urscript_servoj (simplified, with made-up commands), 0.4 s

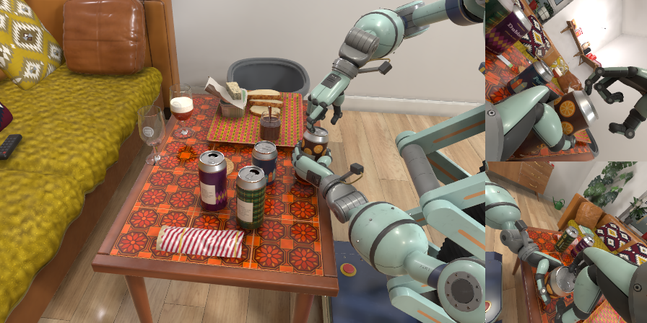R joints 24 64 -44 137 48 -60 20, 388 -185 154, 1 0 -100, 73 68 1, 39, tips 15 10 113, 14 85 114, 6 43 74, -10 40 66. L joints 23 14 -73 82 42 13 75, 403 -191 89, -15 -99 0, -99 15 0, 34, tips 13 -21 123, 22 -75 125, 4 -65 125, -12 -72 121. Torso joints 174. Camera 508 632 641, 8 -80 -60, -99 -11 1
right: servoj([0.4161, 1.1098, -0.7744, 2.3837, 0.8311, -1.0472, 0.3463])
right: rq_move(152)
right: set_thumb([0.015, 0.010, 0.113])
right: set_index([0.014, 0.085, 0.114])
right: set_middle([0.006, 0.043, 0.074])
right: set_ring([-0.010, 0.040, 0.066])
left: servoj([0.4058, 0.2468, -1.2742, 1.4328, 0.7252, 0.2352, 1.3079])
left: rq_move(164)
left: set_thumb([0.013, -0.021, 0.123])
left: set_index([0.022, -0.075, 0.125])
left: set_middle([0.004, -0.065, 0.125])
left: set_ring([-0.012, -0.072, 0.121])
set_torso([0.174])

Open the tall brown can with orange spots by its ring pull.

right: servoj([0.4109, 1.1193, -0.7767, 2.3879, 0.8364, -1.0508, 0.3458])
right: rq_move(191)
right: set_index([0.017, 0.074, 0.114])
right: set_middle([0.006, 0.044, 0.074])
right: set_ring([-0.010, 0.041, 0.066])
left: servoj([0.4143, 0.2498, -1.2816, 1.4274, 0.7306, 0.2401, 1.3222])
left: rq_move(204)
left: set_thumb([0.017, -0.035, 0.121])
left: set_index([0.021, -0.069, 0.125])
left: set_middle([0.005, -0.060, 0.124])
left: set_ring([-0.012, -0.070, 0.121])
